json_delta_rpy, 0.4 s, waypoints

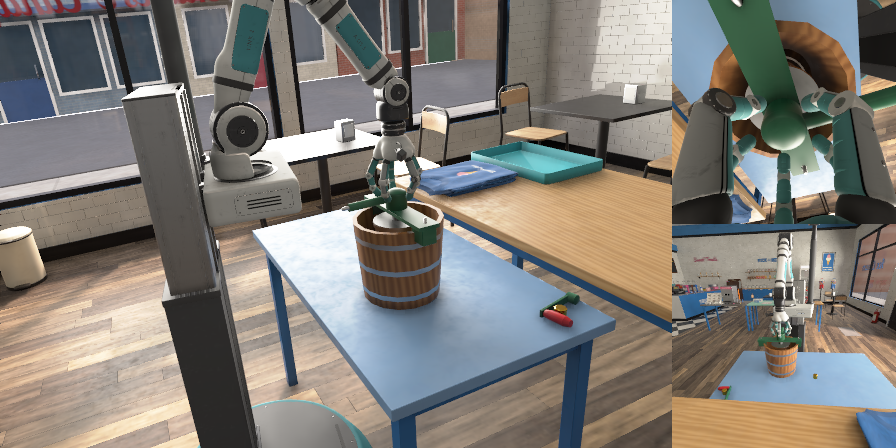R 430 35 1009, -1 0 -100, -45 90 0, 74, tips 0 -45 146, 43 -14 147, 26 36 147, -26 36 147, -43 -14 147. Base. Camera 38 -1109 1412, 18 91 -37, 97 -23 -10

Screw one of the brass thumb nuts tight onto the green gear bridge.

{"arm": {"position": {"x": 29.2, "y": 47.8, "z": 27.5}, "rotation": {"roll": 0.2, "pitch": -9.3, "yaw": 9.7}, "grip": 0.30, "thumb": {"thumb_x": 0.0, "thumb_y": 14.4, "thumb_z": 0.0}, "index": {"index_x": -14.8, "index_y": 5.4, "index_z": -0.6}, "middle": {"middle_x": -9.1, "middle_y": -11.9, "middle_z": 0.0}, "ring": {"ring_x": 9.2, "ring_y": -11.9, "ring_z": 0.0}, "little": {"little_x": 15.2, "little_y": 4.4, "little_z": -0.6}}, "base": {"forward": -0.1, "left": -0.1, "turn_left": 0.0}}
